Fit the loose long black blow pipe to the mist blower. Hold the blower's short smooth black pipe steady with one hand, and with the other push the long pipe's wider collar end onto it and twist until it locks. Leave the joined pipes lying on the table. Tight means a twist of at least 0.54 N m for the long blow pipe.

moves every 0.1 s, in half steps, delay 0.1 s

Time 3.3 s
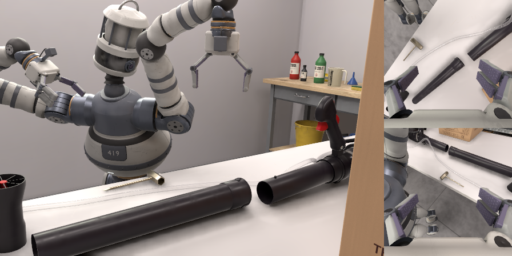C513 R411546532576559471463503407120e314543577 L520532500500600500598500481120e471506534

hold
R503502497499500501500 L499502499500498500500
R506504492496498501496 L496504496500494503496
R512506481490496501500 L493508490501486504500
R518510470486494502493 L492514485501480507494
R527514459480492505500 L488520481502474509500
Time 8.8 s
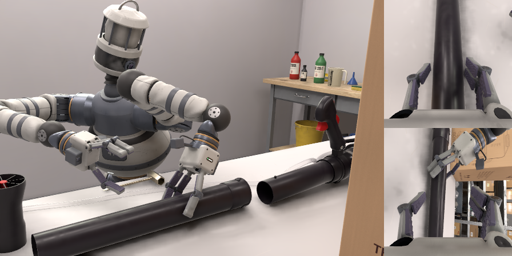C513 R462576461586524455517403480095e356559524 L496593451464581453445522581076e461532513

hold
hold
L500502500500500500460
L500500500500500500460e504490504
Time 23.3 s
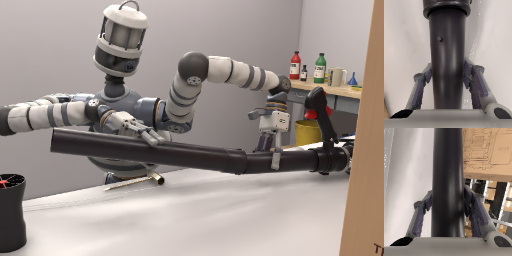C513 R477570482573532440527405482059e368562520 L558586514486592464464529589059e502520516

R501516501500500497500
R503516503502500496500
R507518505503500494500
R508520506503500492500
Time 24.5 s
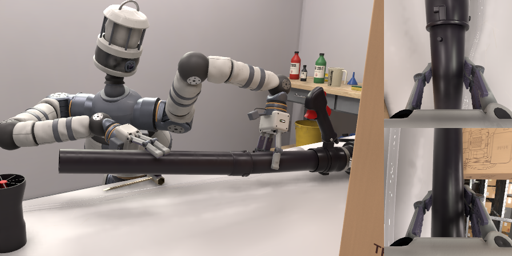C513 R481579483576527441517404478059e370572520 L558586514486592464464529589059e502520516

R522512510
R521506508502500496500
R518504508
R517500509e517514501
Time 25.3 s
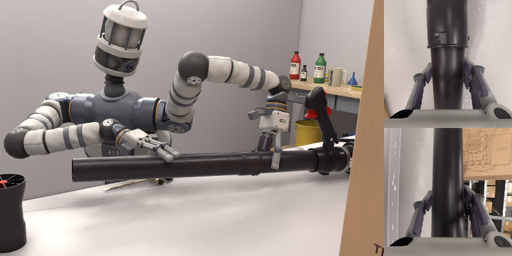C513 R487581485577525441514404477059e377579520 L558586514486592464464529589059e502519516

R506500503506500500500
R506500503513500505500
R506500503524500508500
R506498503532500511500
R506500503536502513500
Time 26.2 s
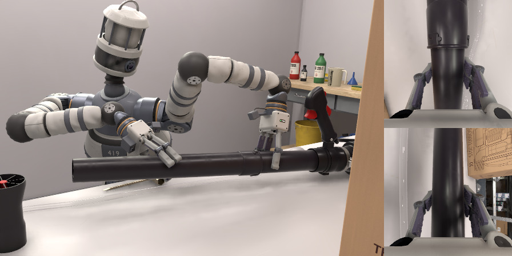C513 R488582486571552452524418448059e381565519 L558586514486592464464529589059e502519516

R504498504536502513500
R504498504532502511500
R504498504526502511500
R504500504521502508500
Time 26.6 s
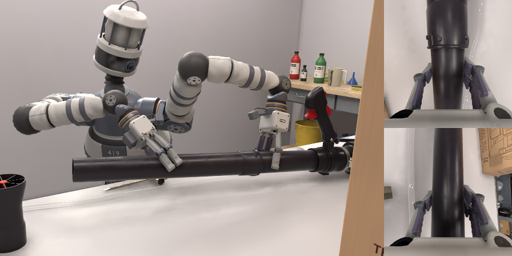C513 R488582486565567465530435430059e386560519 L558586514486592464464529589059e502519516

R503500503517502506500
R503500503515500505500
R503500503513500505500
hold
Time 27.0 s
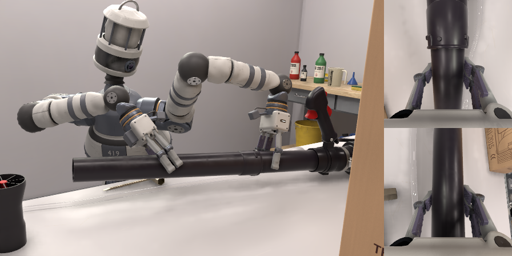C513 R488582486563572471531442425059e388559519 L558586514485593466464527589059e502520515

hold
R500500503
R497498503
R493498501
R492498500
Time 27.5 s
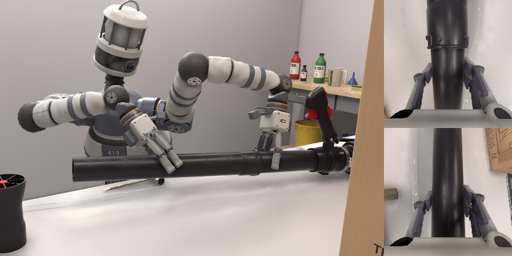C513 R488582486563572471531443424059e389559519 L558586514485593466464527589059e502520515

R490500498
hold
hold
L497500497
hold
R492500497507500505525
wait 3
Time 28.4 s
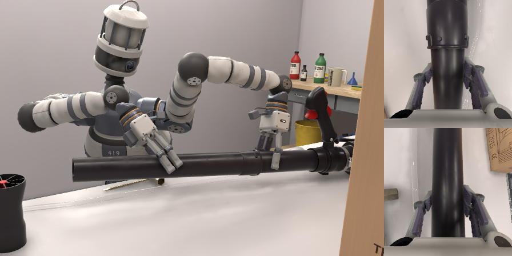C513 R488582486563572472531443424059e388559519 L558586514485593466464527589059e502520515

hold
R494498500
hold
hold
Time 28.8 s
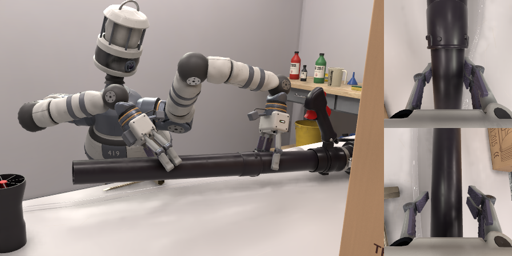C513 R487582485562574473532445423084e389558519 L558586514486593465464528589059e502520515

R497496503
R496492504
R492482510500500500504
R491472517e493492501
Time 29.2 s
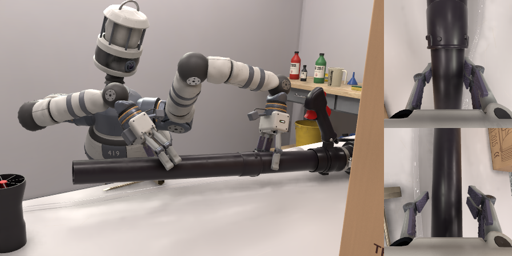C513 R486581486562574474532446422084e389558519 L558586514486593465464528589059e502520515

R486462526500500500505 L499496496
R480454537 L499498490497500500500
R474450548 L502500482499498499500
R472448558 L507502472499496499500
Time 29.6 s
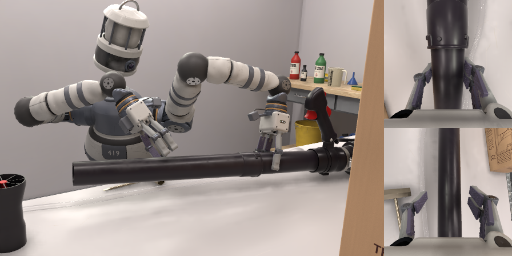C513 R483573492562574473532445423089e386555520 L558586513487593465463528589059e502520515

R467454559 L512504462500492497500
R469460558 L515508454499490496500
R475470547 L516512453500490494500e490526480
R483480535 L516514455500490494500
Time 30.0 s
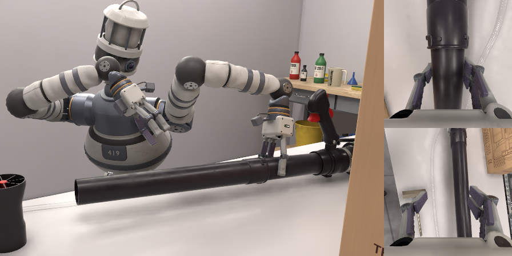C513 R477564503562574473532445423089e380549520 L561588506492593465457528586059e501522513

R489490521 L515514460500492494500
L511512468500494494500
L505508479500496497500
L502504487499498499500
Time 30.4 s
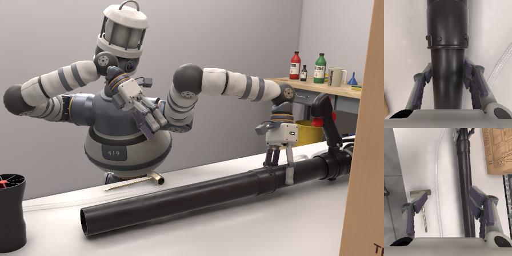C513 R476562507562574473532446423089e378547521 L565592500498594467453528584059e499527509

L499502493499500499500
hold
hold
L497502494499500499515
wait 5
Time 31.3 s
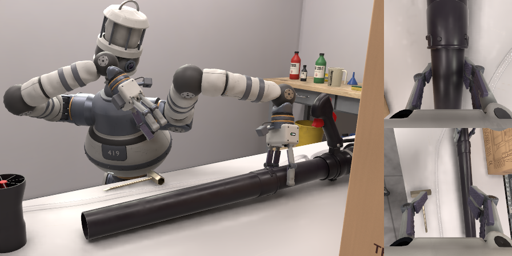C513 R476562507562574474532446422089e379547521 L565592499498594467453528583059e499528509

hold
hold
hold
hold
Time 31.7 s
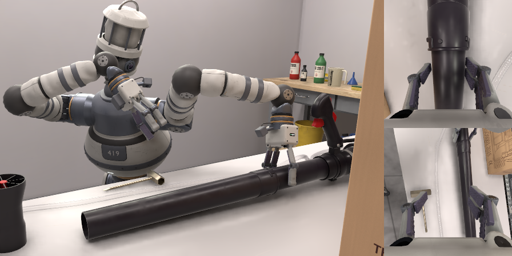C513 R476562507562574474532446422089e379547521 L564592498499594467453529583074e499528509

L500498500499500499507
L498492504
L497480508494500497506
L492468512490500495500
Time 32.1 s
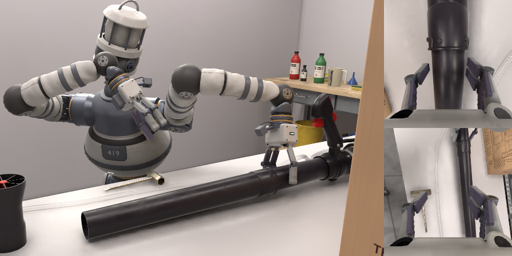C513 R476562507562574474532446422089e379547521 L564591499500594466453530583084e498528509

L489458521488500492500
L484448530488500492500e475468520
L478444541489502494500e475466523
L472444552492502497500e475466526
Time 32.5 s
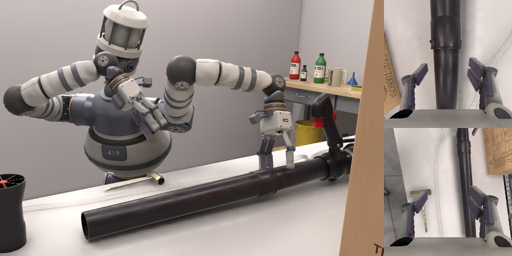C513 R476562507562574474532446422089e379547521 L562582503504591458455539580088e495522512

L469450558496500498503
L470458557
R500498500 L475468547
L481480533
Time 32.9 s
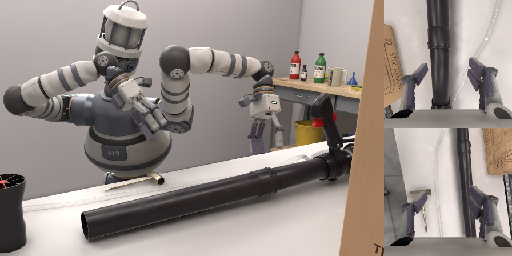C513 R476562507562574474532446422089e379547521 L556573514506589455455543579088e489516518

L491490519
L497496508
hold
hold
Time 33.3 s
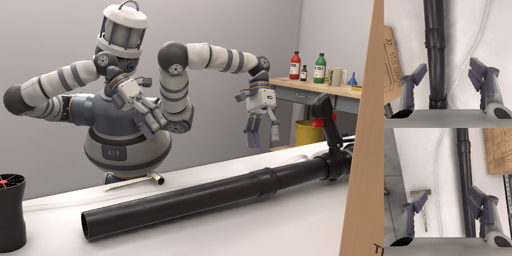C513 R476562507562574474532446422089e379547521 L554571518506589455455542579091e488513520

hold
hold
hold
hold
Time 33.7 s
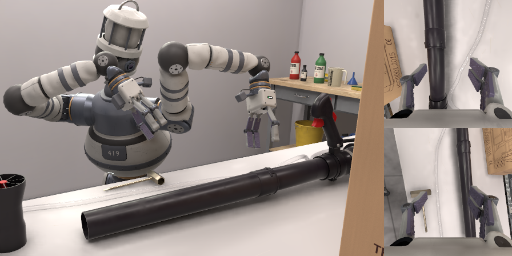C513 R476562507562574474532446422089e379547521 L554571518505589455455542579091e488514520

hold
hold
hold
hold
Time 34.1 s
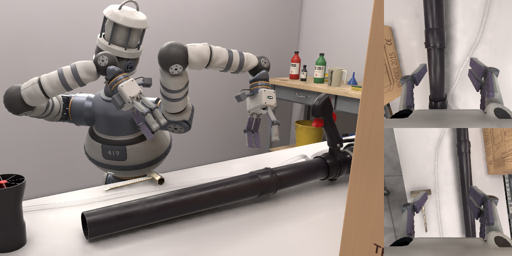C513 R476562507562574474532446422089e379547521 L554571518505589455455542579091e488514520

done
